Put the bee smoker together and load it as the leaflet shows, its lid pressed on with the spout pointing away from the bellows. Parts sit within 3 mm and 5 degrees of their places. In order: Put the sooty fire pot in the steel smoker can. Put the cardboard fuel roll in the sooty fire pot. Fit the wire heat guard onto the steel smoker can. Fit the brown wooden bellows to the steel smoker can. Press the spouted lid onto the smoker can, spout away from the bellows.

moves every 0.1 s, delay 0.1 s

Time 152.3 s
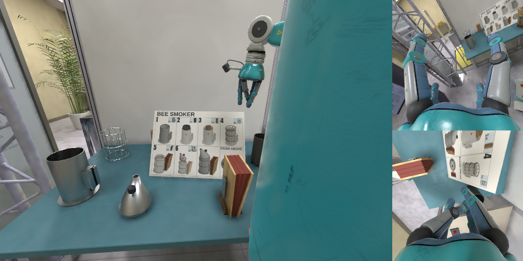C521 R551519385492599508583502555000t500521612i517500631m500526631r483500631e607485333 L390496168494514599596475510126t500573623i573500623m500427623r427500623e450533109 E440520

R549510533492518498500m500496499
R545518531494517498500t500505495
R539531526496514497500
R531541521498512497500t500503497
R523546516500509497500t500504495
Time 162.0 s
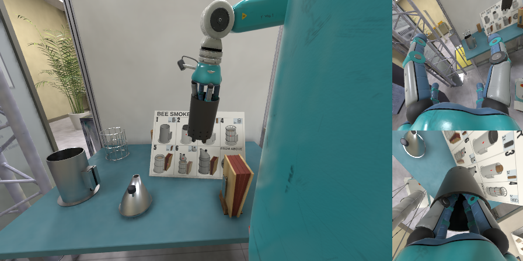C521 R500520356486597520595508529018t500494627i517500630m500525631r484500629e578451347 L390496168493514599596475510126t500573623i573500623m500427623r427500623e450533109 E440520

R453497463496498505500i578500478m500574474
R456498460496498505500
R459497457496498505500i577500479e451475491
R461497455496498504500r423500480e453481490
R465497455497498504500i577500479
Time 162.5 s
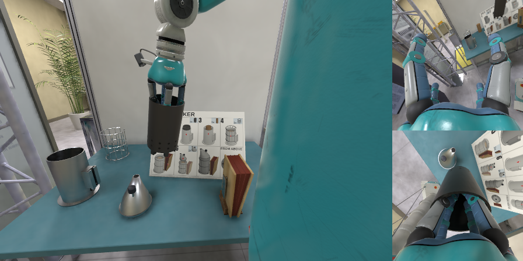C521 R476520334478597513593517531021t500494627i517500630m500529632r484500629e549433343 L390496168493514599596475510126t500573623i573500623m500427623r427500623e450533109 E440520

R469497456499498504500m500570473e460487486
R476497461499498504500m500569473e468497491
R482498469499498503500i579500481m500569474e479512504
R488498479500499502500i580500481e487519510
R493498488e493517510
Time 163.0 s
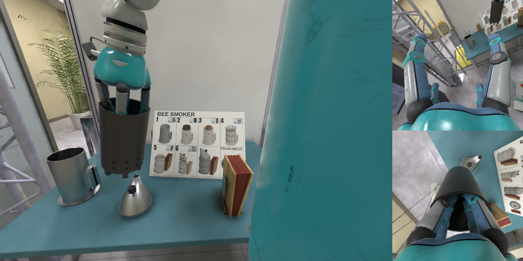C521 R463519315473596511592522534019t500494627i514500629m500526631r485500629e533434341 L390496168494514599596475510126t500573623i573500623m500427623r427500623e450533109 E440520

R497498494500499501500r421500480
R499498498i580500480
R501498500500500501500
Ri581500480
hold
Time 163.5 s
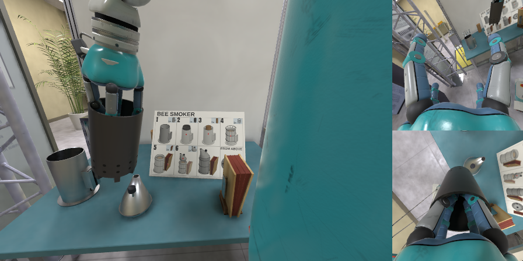C521 R462519313472595511591523534019t500494627i514500629m500526631r484500629e532436343 L390496168494514599596475510126t500573623i573500623m500427623r427500623e450533109 E440520

hold
Ri581500479
hold
hold
hold
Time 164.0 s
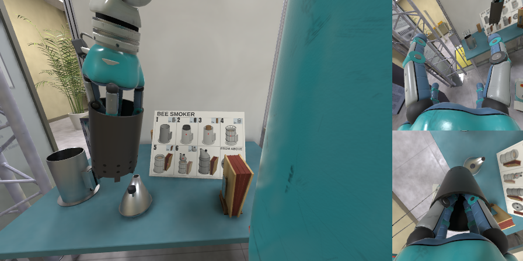C521 R463519313472595511591523534019t500494627i515500629m500526631r484500629e532436343 L390496168494514599596475510126t500573623i573500623m500427623r427500623e450533109 E440520

hold
Rr421500479 B501500500
B503500500
B505500500
Rr422500479 B506500500
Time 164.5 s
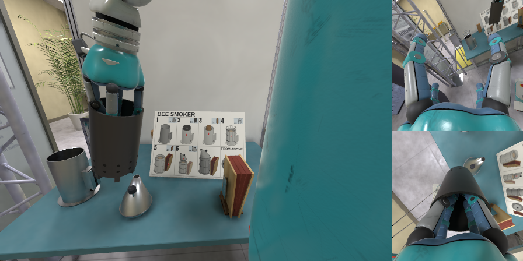C521 R462519313472595511591523534019t500494627i515500629m500526631r483500630e532436343 L390496168494514599596475510126t500573623i573500623m500427623r427500623e450533109 E440520

B507500500
B508500500
B508500500
B509500500
B510500500
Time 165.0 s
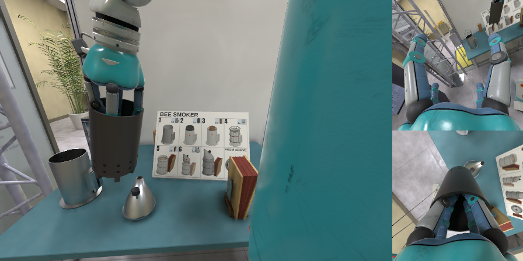C521 R462519313472595511591523534019t500494627i515500629m500526631r484500629e532436343 L390496168494514599596475510126t500573623i573500623m500427623r427500623e450533109 E440520

B510500500
B510500500
B510500500
Rr421500479 B509500500
B508500500
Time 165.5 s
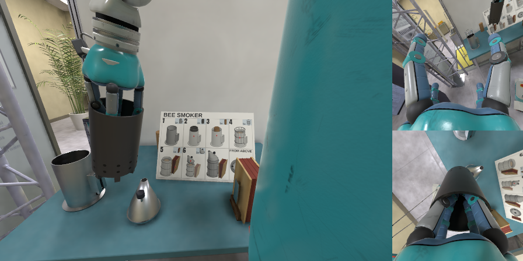C521 R463519313472595511591523534019t500494627i515500629m500526631r484500629e533436342 L390496168494514599596475510126t500573623i573500623m500427623r427500623e450533109 E440520

B507500499
B506500499
Rr420500479 B504500499
B503500499
hold
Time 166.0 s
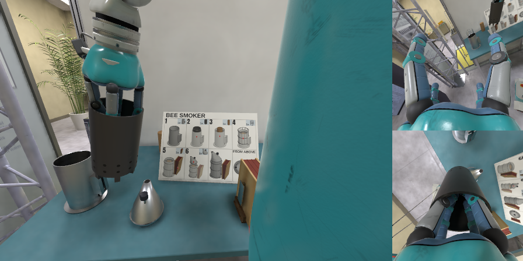C521 R463519313472595511591523534019t500494627i515500629m500526631r484500629e533436343 L390496168494514599596475510126t500573623i573500623m500427623r427500623e450533109 E440520

hold
B502500499
B504500499
R499499500 B505500499
B506500499
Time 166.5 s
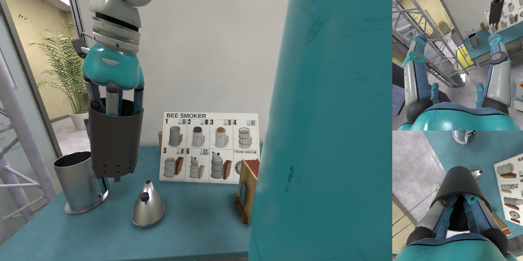C521 R462519313472595511591523534019t500494627i515500629m500526631r483500630e532436342 L390496168494514599596475510126t500573623i573500623m500427623r427500623e450533109 E440520

B507500499
Rr422500479 B508500500
B509500500
B510500500
Rr423500479 B510500500
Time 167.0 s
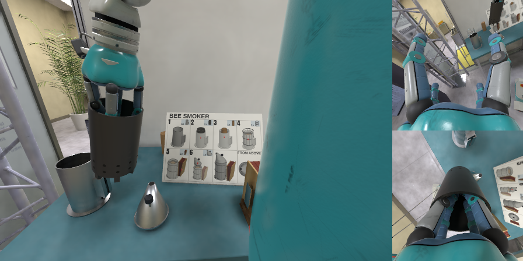C521 R462519313472595511591523534019t500494627i515500629m500526631r483500630e532436342 L390496168494514599596475510126t500573623i573500623m500427623r427500623e450533109 E440520

B510500500
Rr424500479 B510500499
B509500499
B508500500
B508500500
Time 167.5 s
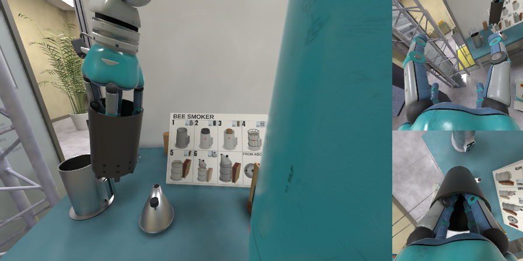C521 R462519313472595511591523534019t500494627i515500629m500526631r486500629e532436342 L390496168494514599596475510126t500573623i573500623m500427623r427500623e450533109 E440520

B507500500
Rr420500480 B505500500
B503500500
Rr419500480
B501500500
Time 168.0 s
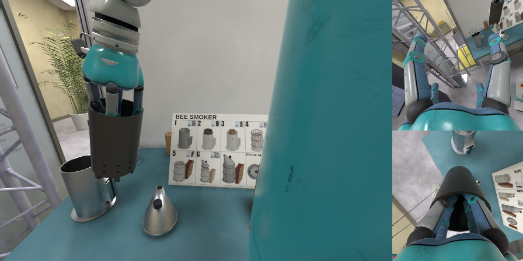C521 R462519313472595511591523534019t500494627i515500629m500526631r485500629e532436342 L390496168494514599596475510126t500573623i573500623m500427623r427500623e450533109 E440520

Rr420500479 B502500500
B503500500
Rr423500478 B504500500
B506500500
Rm500572474r423500479 B507500500
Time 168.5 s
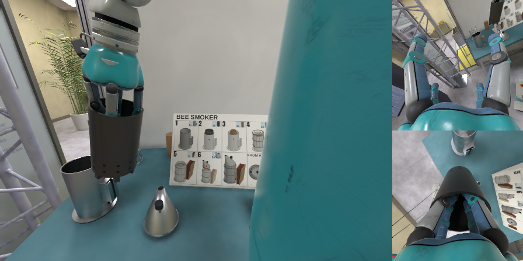C521 R462519313472595511591523534019t500494627i515500629m500526631r483500630e532436343 L390496168494514599596475510126t500573623i573500623m500427623r427500623e450533109 E440520

B508500500
B509500500
Rm500571474 B509500500
B510500500
B510500500
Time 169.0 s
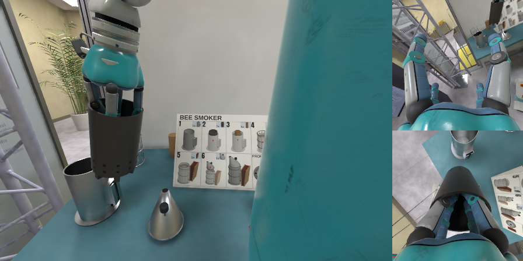C521 R462519313472595511591523534020t500494627i515500629m500527631r484500629e532436343 L390496168494514599596475510126t500573623i573500623m500427623r427500623e450533109 E440520

Rm500570474 B510500500
B510500500
B509500499
B508500499
B507500499
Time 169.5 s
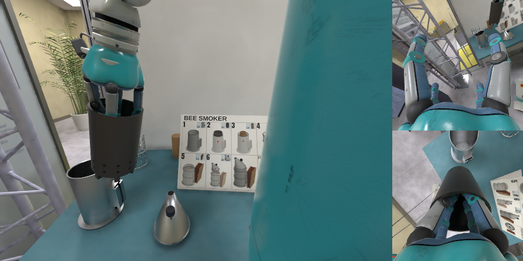C521 R462519313472595511591523534018t500494627i515500629m500525631r484500629e532436342 L390496168494514599596475510126t500573623i573500623m500427623r427500623e450533109 E440520

B505500499
Rm500573474r421500479 B504500499
hold
Rm500574474
Rm500575474 B501500500
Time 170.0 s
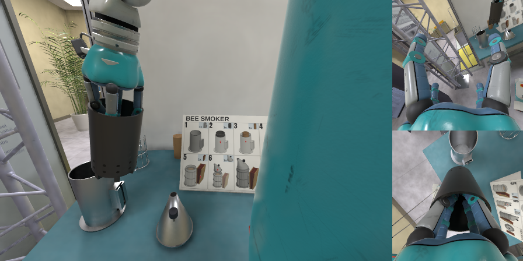C521 R462519313472595511591523534017t500494627i515500629m500524630r484500629e532436342 L390496168494514599596475510126t500573623i573500623m500427623r427500623e450533109 E440520

B503500500
Rm500574473 B504500500
B505500500
B506500500
Rm500570473 B507500500
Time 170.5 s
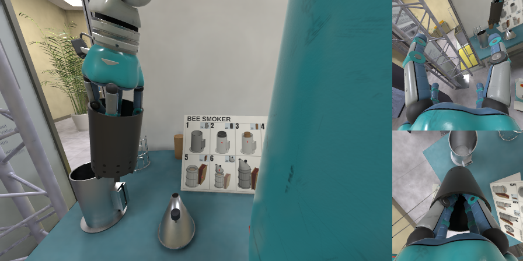C521 R462519313472595511591523534022t500494627i515500629m500529632r484500629e532436343 L390496168494514599596475510126t500573623i573500623m500427623r427500623e450533109 E440520

Rm500569473 B509500500
B510500500
Rm500569474r420500479 B510500500
B510500500
Rm500570475 B510500500
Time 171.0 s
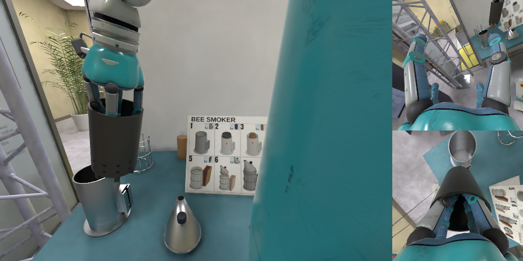C521 R462519313472595511591523534021t500494627i515500629m500528631r482500630e532436342 L390496168494514599596475510126t500573623i573500623m500427623r427500623e450533109 E440520

Rr423500478 B509500500
B509500500
Rm500569475r425500479 B509500500
Rm500569475 B507500500
Rr425500479 B506500500
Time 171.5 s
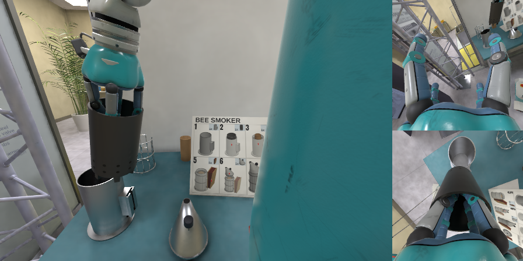C521 R462519313472595511591523534020t500494627i515500629m500527631r482500630e533436342 L390496168494514599596475510126t500573623i573500623m500427623r427500623e450533109 E440520

Rm500569475 B505500500
Rr425500480
Rr422500481 B501500500
hold
Rm500573476r421500481 B502500500
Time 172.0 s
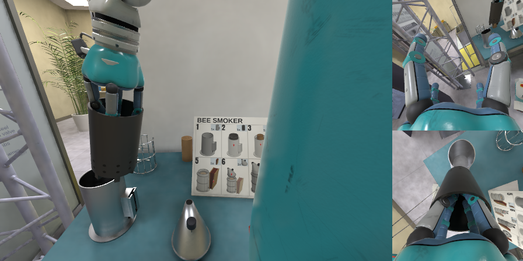C521 R462519313472595511591523534016t500494627i515500629m500524630r486500629e532436343 L390496168494514599596475510126t500573623i573500623m500427623r427500623e450533109 E440520

Rr421500480 B504500500
Rm500574475r421500480 B505500500
B506500500
Rm500573474 B507500500
B508500500
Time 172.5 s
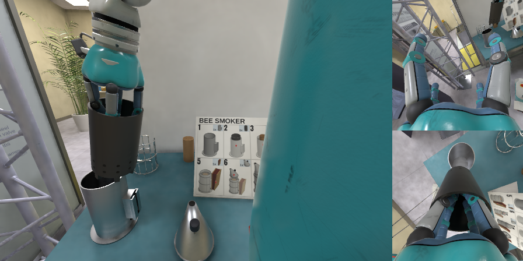C521 R462519313472595511591523534018t500494627i515500629m500525631r485500629e532436343 L390496168494514599596475510126t500573623i573500623m500427623r427500623e450533109 E440520

Rm500574474 B509500500
Rr420500480 B510500500
B510500499
B510500499
Rr423500478 B510500499
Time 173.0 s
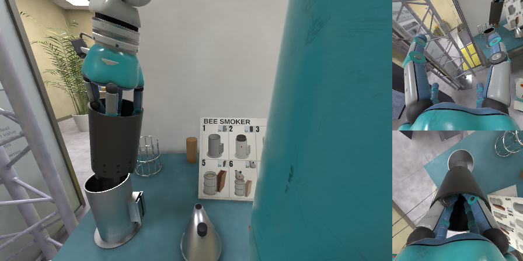C521 R462519313472595511591523534022t500494627i515500629m500529632r481500630e532436342 L390496168494514599596475510126t500573623i573500623m500427623r427500623e450533109 E440520

Rr424500478 B509500499
Rm500569474r424500479 B508500499
B508500499
Rm500568474 B507500499
Ri581500478r423500479 B505500500
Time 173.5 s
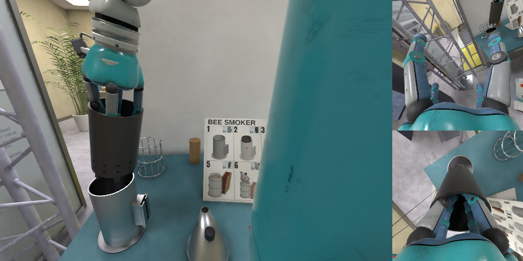C521 R462519313472595511591523534021t500494627i515500629m500528632r482500630e532436342 L390496168494514599596475510126t500573623i573500623m500427623r427500623e450533109 E440520

Rm500568475r424500479 B504500500
hold
Rr423500480
B502500500
Rm500572475 B503500500
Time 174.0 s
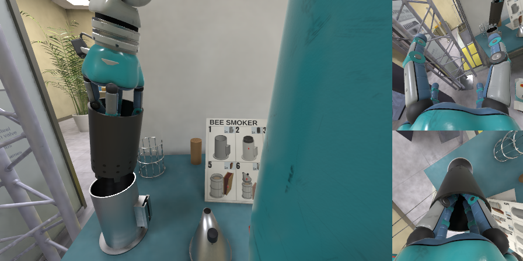C521 R462519313472595511591523534018t500494627i514500629m500525631r485500629e532436343 L390496168494514599596475510126t500573623i573500623m500427623r427500623e450533109 E440520

Rr421500480 B504500500
B505500500
Rr420500480 B506500500
Ri582500478r419500480 B508500500
B509500500
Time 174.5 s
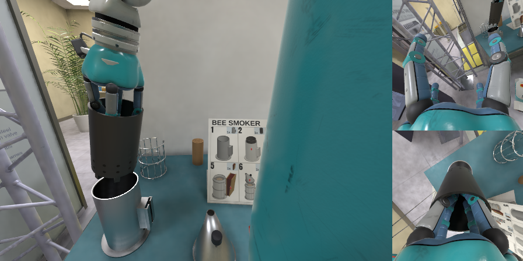C521 R462519313472595511591523534018t500494627i515500629m500526631r485500629e532436343 L390496168494514599596475510126t500573623i573500623m500427623r427500623e450533109 E440520

Rr420500479 B509500500
B510500500
Rm500572474 B510500500
B510500500
B510500500
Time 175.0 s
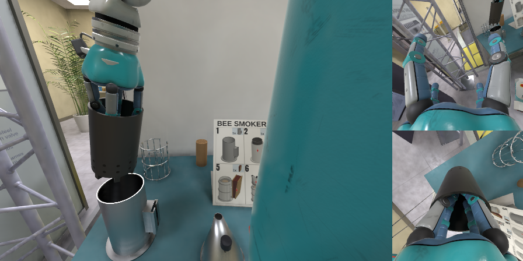C521 R462519313472595511591523534018t500494627i516500629m500525631r484500629e532436343 L390496168494514599596475510126t500573623i573500623m500427623r427500623e450533109 E440520

Ri580500478m500573474 B509500500
Rm500574474 B508500500
B507500500
B506500500
B504500500
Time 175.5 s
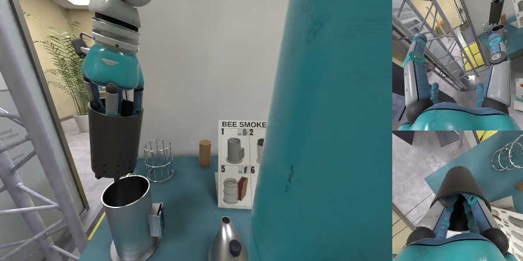C521 R462519313472595511591523534020t500494627i516500629m500527631r484500629e532436342 L390496168494514599596475510126t500573623i573500623m500427623r427500623e450533109 E440520

Ri580500479m500572473 B503500499
hold
Ri579500479 B502500499
Rm500571473 B504500499
Ri575500478 B506500499
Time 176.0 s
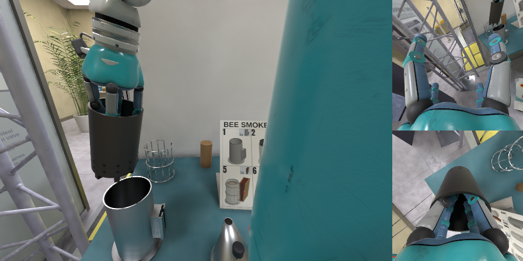C521 R462519313472595511591523534021t500494627i518500630m500528631r484500629e532436343 L390496168494514599596475510126t500573623i573500623m500427623r427500623e450533109 E440520

Ri575500479m500570473 B507500499
Rm500570474 B506500499
Rr420500478
hold
Rm500573474
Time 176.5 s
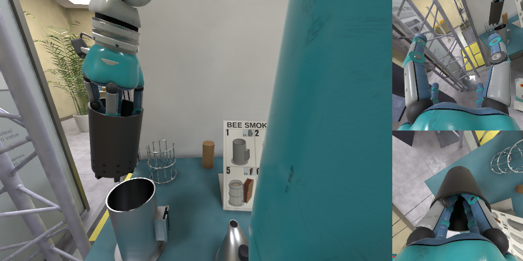C521 R462519313472595511591523534018t500494627i513500628m500526631r484500629e532436343 L390496168494514599596475510126t500573623i573500623m500427623r427500623e450533109 E440520

Ri581500481
hold
Ri581500480
hold
hold
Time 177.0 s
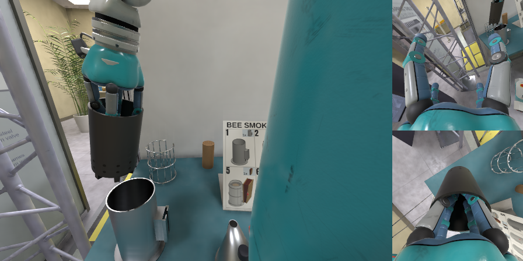C521 R462519313472595511591523534019t500494627i515500629m500526631r484500629e532436343 L390496168494514599596475510126t500573623i573500623m500427623r427500623e450533109 E440520

hold
hold
hold
hold
hold
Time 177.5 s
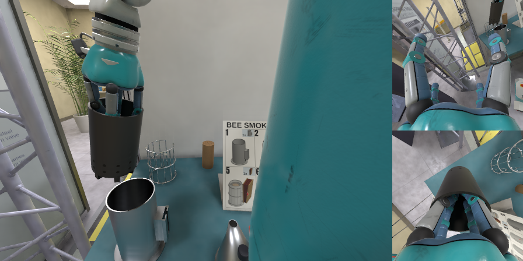C521 R462519313472595511591523534019t500494627i515500629m500526631r484500629e532436343 L390496168494514599596475510126t500573623i573500623m500427623r427500623e450533109 E440520

hold
hold
hold
hold
Rm500573473
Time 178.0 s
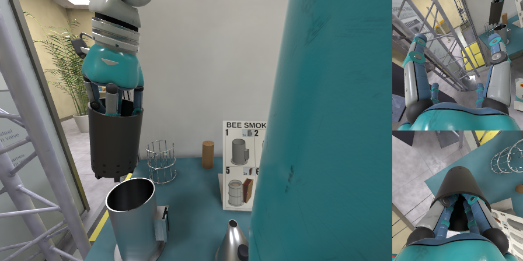C521 R462519313472595511591523534019t500494627i515500629m500526631r484500629e532436343 L390496168494514599596475510126t500573623i573500623m500427623r427500623e450533109 E440520

hold
hold
hold
Ri580500479m500572473
hold
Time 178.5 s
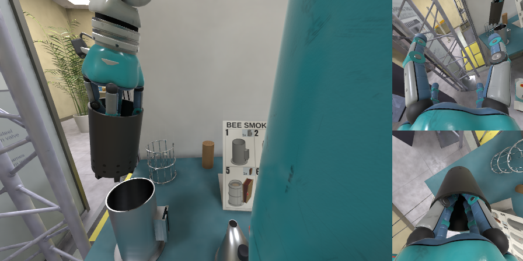C521 R462519313472595511591523534020t500494627i514500629m500527631r484500629e532436342 L390496168494514599596475510126t500573623i573500623m500427623r427500623e450533109 E440520

hold
hold
Ri582500479
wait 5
Ri582500478
hold
Ri581500478
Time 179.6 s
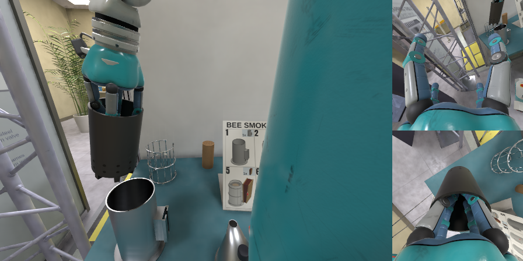C521 R462519313472595511591523534019t500494627i517500630m500526631r484500629e532436342 L390496168494514599596475510126t500573623i573500623m500427623r427500623e450533109 E440520

Rm500573473
Ri579500478
Ri579500478
hold
Ri578500478
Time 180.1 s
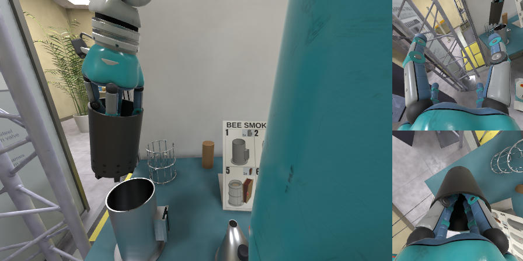C521 R462519313472595511591523534019t500494627i516500630m500526631r484500629e532436342 L390496168494514599596475510126t500573623i573500623m500427623r427500623e450533109 E440520

Ri579500479
Ri579500479
hold
Ri578500479
hold
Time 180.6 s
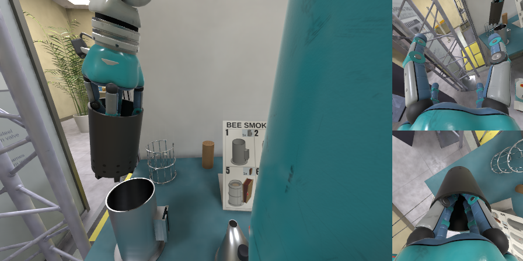C521 R462519313472595511591523534019t500494627i514500629m500526631r484500629e532436342 L390496168494514599596475510126t500573623i573500623m500427623r427500623e450533109 E440520

hold
hold
Ri581500480
hold
hold
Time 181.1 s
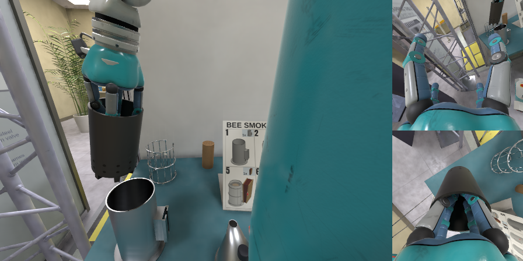C521 R462519313472595511591523534019t500494627i515500629m500526631r484500629e532436342 L390496168494514599596475510126t500573623i573500623m500427623r427500623e450533109 E440520

Rm500574473
Ri580500479
hold
Rm500569472
Rm500566472
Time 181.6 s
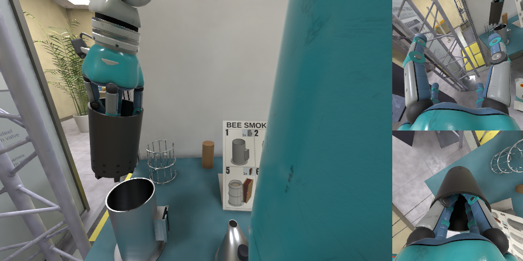C521 R462519313472595511591523534025t500494627i516500629m500532632r484500629e532436342 L390496168494514599596475510126t500573623i573500623m500427623r427500623e450533109 E440520

Rm500565473
Ri579500479m500567474
hold
hold
hold
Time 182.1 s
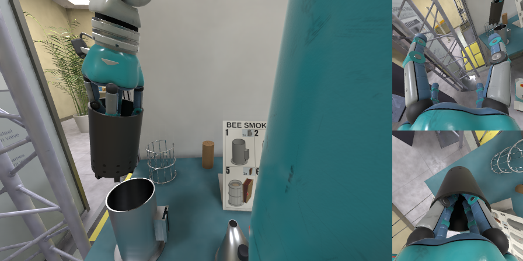C521 R462519313472595511591523534017t500494627i515500629m500525630r484500629e532436342 L390496168494514599596475510126t500573623i573500623m500427623r427500623e450533109 E440520

Rm500573475
hold
Rm500574474
hold
hold
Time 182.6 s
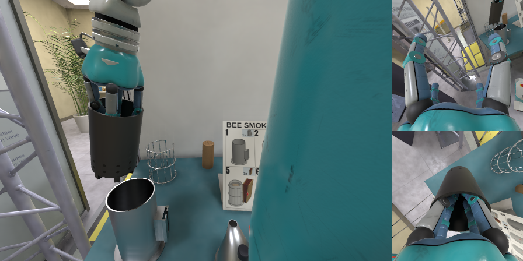C521 R462519313472595511591523534019t500494627i515500629m500526631r484500629e532436342 L390496168494514599596475510126t500573623i573500623m500427623r427500623e450533109 E440520

hold
hold
hold
hold
hold
